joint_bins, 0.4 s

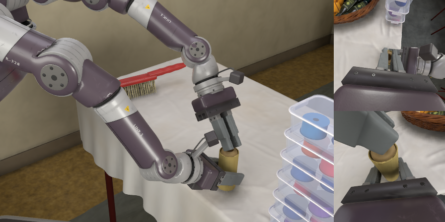R joints 3 75 26 46 -63 -41 -147, 694 -91 37, 69 55 -47, 63 -78 0, 48. L joints -18 76 1 47 -135 -28 -65, 690 -99 127, 42 -49 -76, -75 -66 1, 13. Torso joints 701. Camera 647 -868 684, -11 84 -53, 99 13 0

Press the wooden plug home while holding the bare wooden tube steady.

128 130 126 127 127 129 130 122 128 135 127 122 128 127 128 35 128
